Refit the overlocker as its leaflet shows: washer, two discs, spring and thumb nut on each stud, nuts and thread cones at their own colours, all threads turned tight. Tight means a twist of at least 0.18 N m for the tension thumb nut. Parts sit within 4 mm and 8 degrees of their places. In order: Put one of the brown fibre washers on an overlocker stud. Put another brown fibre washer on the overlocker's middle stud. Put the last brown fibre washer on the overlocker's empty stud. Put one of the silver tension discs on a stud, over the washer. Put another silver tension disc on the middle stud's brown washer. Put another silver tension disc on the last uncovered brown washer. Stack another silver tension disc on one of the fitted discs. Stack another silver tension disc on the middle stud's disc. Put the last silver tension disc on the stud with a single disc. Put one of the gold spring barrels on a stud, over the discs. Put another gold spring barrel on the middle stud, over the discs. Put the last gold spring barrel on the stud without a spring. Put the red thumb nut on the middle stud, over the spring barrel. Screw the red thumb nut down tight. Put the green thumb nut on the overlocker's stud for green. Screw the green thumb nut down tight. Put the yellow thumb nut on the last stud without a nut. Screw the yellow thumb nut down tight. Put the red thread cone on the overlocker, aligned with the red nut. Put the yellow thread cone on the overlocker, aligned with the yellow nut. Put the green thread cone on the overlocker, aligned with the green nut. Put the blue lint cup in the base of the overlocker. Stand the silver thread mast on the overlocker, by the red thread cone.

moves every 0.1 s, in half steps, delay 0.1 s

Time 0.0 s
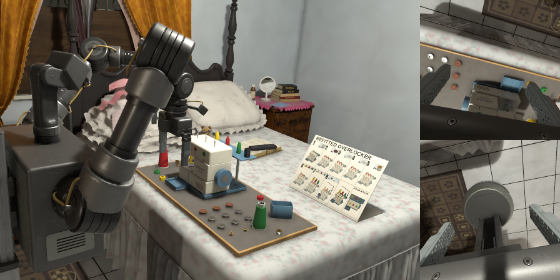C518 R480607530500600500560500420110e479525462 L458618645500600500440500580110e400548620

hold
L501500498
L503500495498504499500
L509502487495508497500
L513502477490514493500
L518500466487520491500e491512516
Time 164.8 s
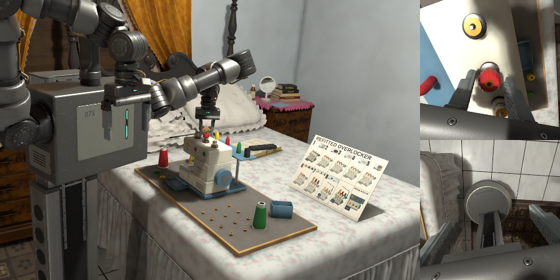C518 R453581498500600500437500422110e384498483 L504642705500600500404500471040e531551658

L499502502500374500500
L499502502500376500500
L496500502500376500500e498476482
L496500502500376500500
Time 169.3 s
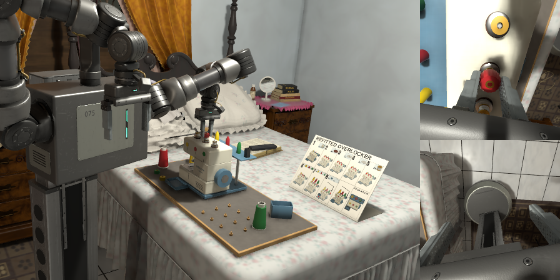C518 R453581498500600500437500422110e384498483 L504642705500600501409500458029e531550658

hold
hold
hold
L497502501500504500514
hold
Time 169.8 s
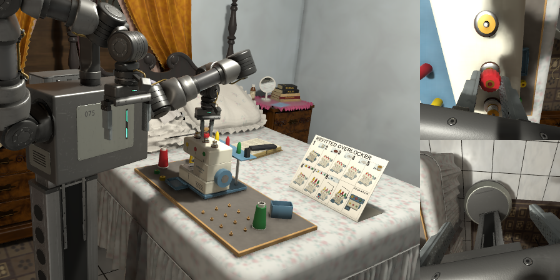C518 R453581499500600500437500422110e384498483 L504642705500600501405500470029e531551658

hold
hold
L498490503e503484478
L498468503e496466473
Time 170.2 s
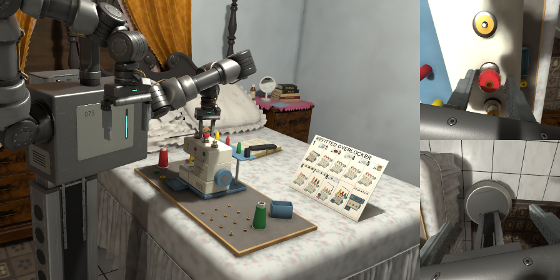C518 R453581498500600500437500422110e384498483 L504642705500600501404500472043e531551658

L497452501e488448468
L497448501e488446465
L497462501
L498482503
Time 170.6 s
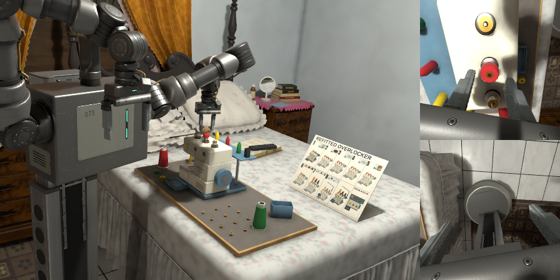C518 R453581498500600500437500422110e384498483 L504633705500600501404500472043e528542655

hold
hold
hold
B499500500
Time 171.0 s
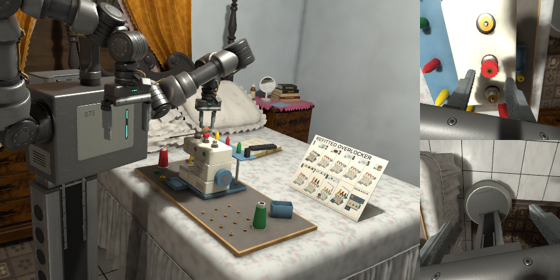C518 R453581499500600500437500422110e384498483 L504632705500600501404500472043e527541655

B493500500
B482500500
B468500500
B456500498
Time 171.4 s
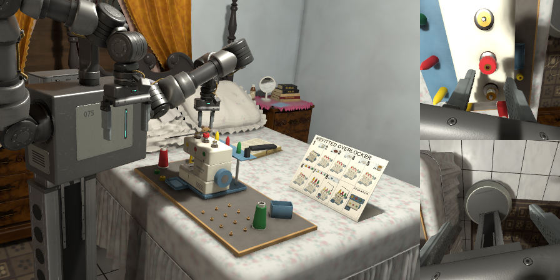C518 R451582501499600500438500422110e379498487 L500632708499600501404500471043e522541660

B447500499
B441500501
B439500502
B436500503
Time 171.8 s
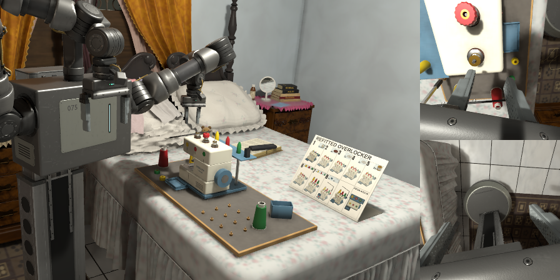C518 R430580517500600500437500422110e360498503 L481631723500600500404500472043e503541674

B439500503
L516508499499500502500 B445500502
L511504495 B453500502
B464500501
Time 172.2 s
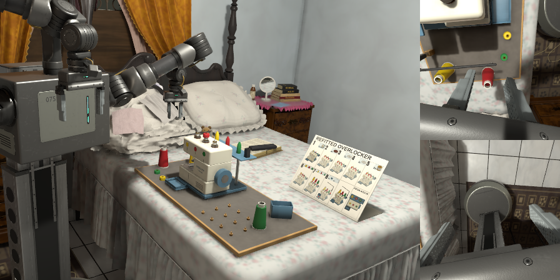C518 R412581534500600500438500422110e344499517 L461632740500600500404500471043e484542689

B475500501
B488500501
B497500508
B501500522
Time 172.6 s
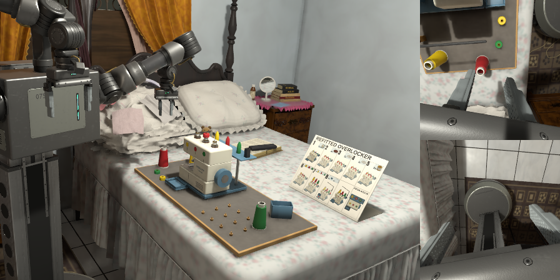C518 R403581539500600500438500422110e339499521 L452632746500600500405500470043e478541694

L503504499 B501500532
R498500503 B501500530
B500500515
R496502499 L498500499
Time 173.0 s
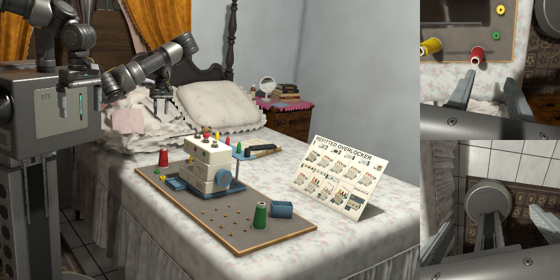C518 R411581543500600500444500417110e347499521 L443632753500600500407500463043e472542704

L503500495
R502504494
hold
hold
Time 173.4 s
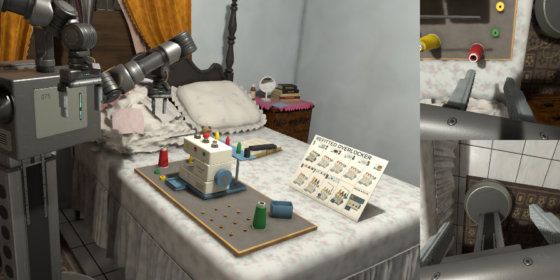C518 R411581543500600500444500417110e346499521 L443632753500600500407500463043e472542703

hold
hold
hold
L499512497502478501500
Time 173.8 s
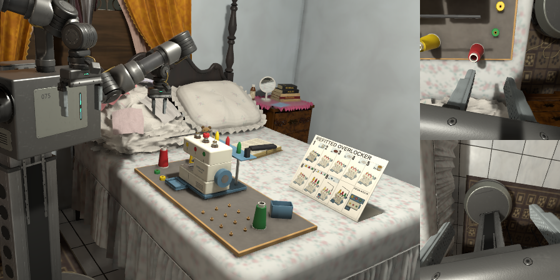C518 R411581543500600500444500417110e346499521 L443632753500600500407500463043e472542703

L499526497502454501500
L499538494503430502500
L499542494503418502500
L500544493504412505500
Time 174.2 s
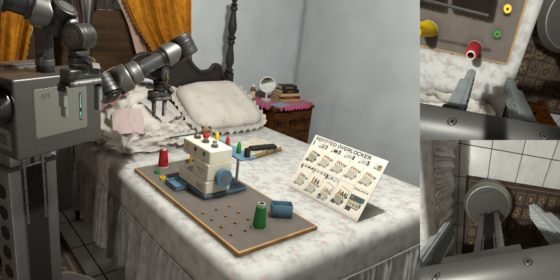C518 R411581543500600500444500417110e346499521 L443637752498600501426500433043e474544703

L498544492504410505500
L497544491502410504500
L497544491502410504500
L498546492501408506500
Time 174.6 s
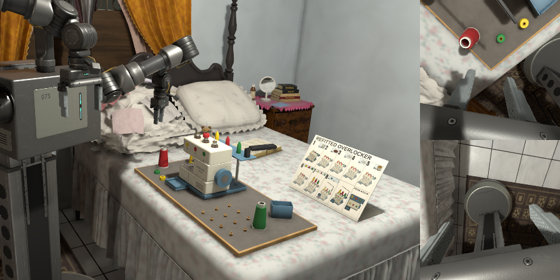C518 R411581543500600500444500417110e346499521 L443646751495600501479500402043e475548704

L498546492500408507500e494506515
L500546490498410506500
L500544490498412503500
L500544490498410503500
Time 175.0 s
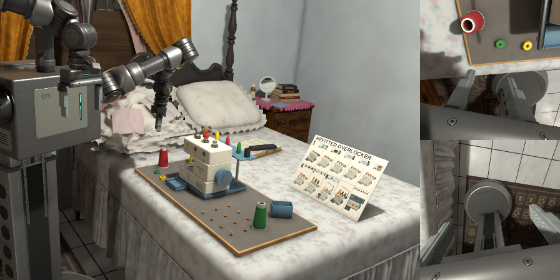C518 R411581543500600500444500417110e346499521 L443653749491600497534500406043e474549707

L500546490497408505500
L502546489497408505500
L502544489498410503500
L502544489496412502500
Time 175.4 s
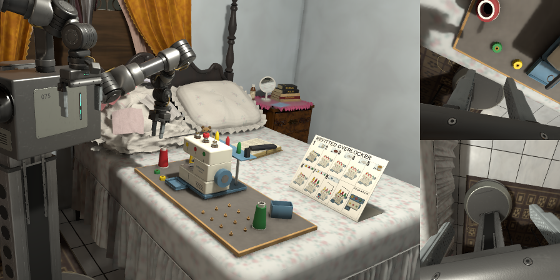C518 R411581543500600500444500417110e346499521 L443662747493599489583500444043e471553714

L502548489494410501500
L501562491494414501500
L503578492496424499500
L503596495498452499500
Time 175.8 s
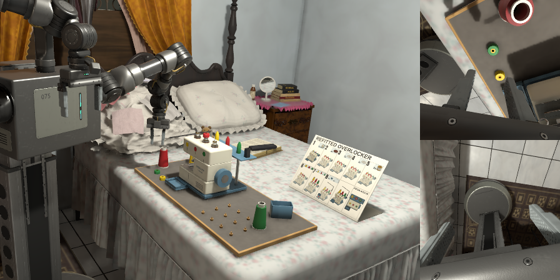C518 R411581543500600500444500417110e346499521 L443674745501599483600500509043e465560726

L501606498500478500500
L501594498
L501570496
L501538496
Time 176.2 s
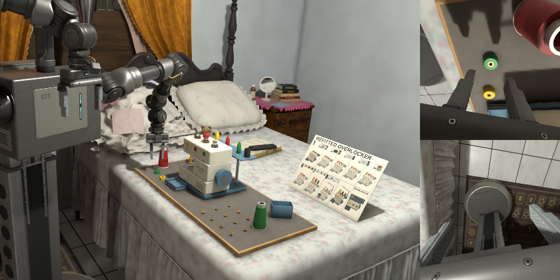C518 R411581543500600500444500417110e346499521 L444693745504598483597500525043e460572733

L499514497
hold
hold
hold
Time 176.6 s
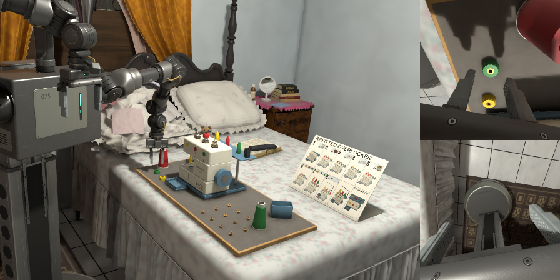C518 R411581543500600500444500417110e346499521 L444696744504599483597500525043e460573734

hold
hold
L500502500
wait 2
L503528495
L504554491498500499500
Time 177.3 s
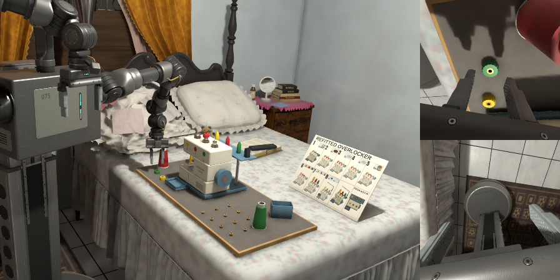C518 R411581543500600500444500417110e346499521 L444696744504599483597500524043e460574734

L504560491
L502550494
L501528496
hold
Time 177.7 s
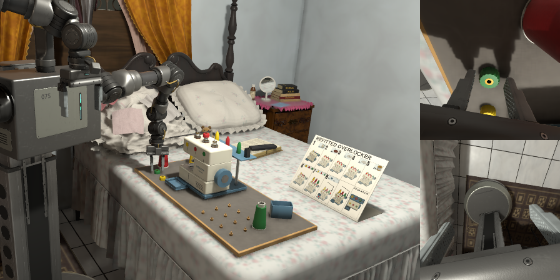C518 R411581543500600500444500417110e346499521 L444706743505598482597500524043e457580737

hold
L500502500500498500460
L500502500500498500460
L500502500500500500460
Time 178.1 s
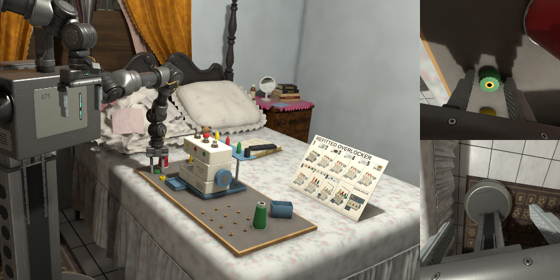C518 R411581543500600500444500417110e346499521 L444707742505598483597500525043e456581738

L500502500500500500467
hold
hold
hold
L500494500
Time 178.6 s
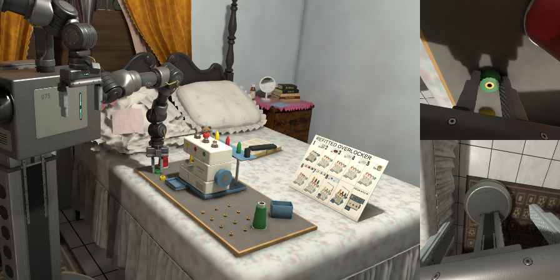C518 R411581543500600500444500417110e346499521 L444707742505598483597500525028e456581738

L500482500
L500456500
L498430499
L498404499e528422463
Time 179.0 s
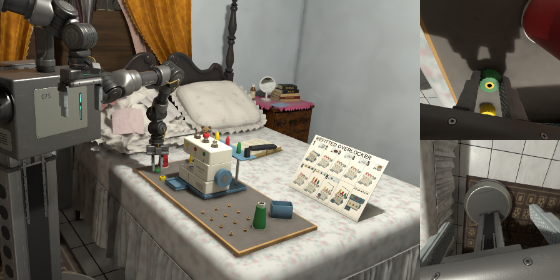C518 R411581543500600500444500417110e346499521 L445701743505598483597500525028e460575735

L499392497
L501386498
L500386500
L502386501
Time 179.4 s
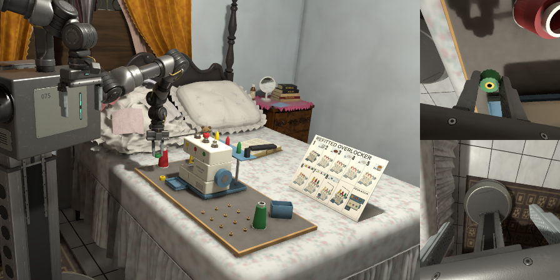C518 R411581543500600500444500417110e346499521 L444679742505598483597500525028e465559725

L504388498499502502500
L516392487499506502500
L534400472498508499500e508416425
L557420456498512499500e510426417
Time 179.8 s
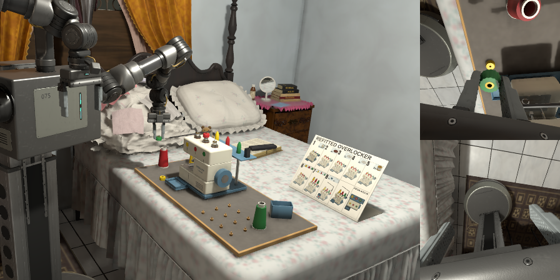C518 R411581543500600500444500417110e346499521 L447657741504598483597500523028e468543713

L573442443500516500500e518440410
L583460436499518502500
L588470432499518502500
L590472433500520500500
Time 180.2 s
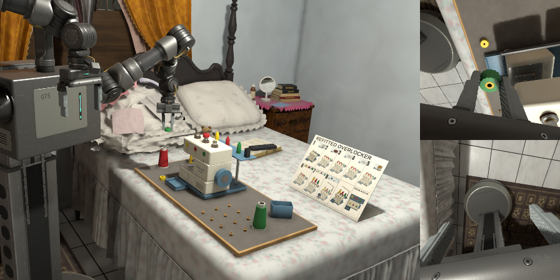C518 R411581543500600500444500417110e346499521 L459646731502598483599500514028e471535699

L590472433498520499500
L590472433498520499500
L588472432498518499500
L588472432500518500500
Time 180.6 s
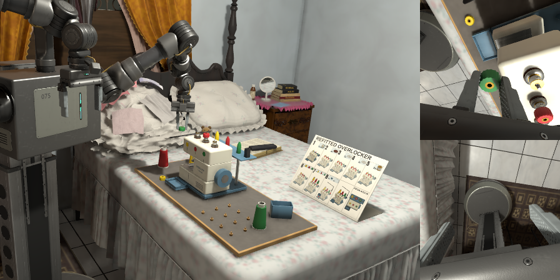C518 R411581543500600500444500417110e346499521 L477640718500598482600500500028e474531682

L590472433500520500500e494482442
L590472433500520500500
L588470435499520497500
L587470433499518497500
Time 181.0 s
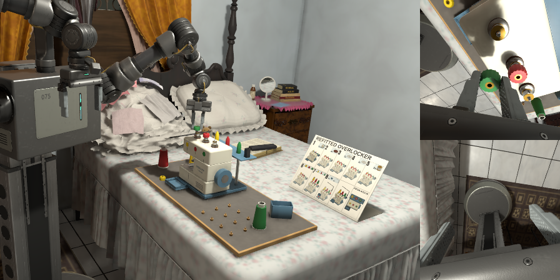C518 R411581543500600500444500417110e346499521 L498633703497598483599501485028e474528668

L585476437498518499500
L567492449500514500500
L544508467500510500500
L520512485
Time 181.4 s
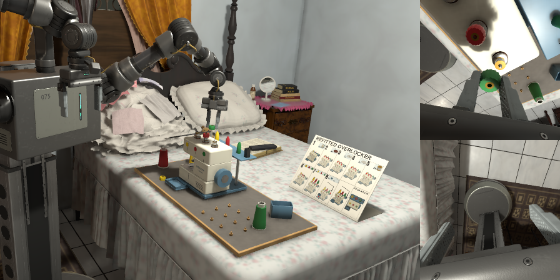C518 R411581543500600500444500417110e346499521 L512629692495598483597501475028e475529664

hold
L500502500
hold
L500502500
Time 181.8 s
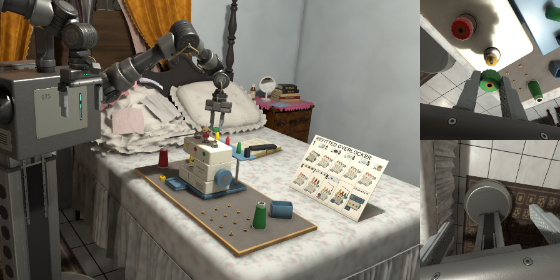C518 R411581543500600500444500417110e346499521 L514630690495598483596500473028e476530664

L500510500
L501520503
L501534503
L501546503
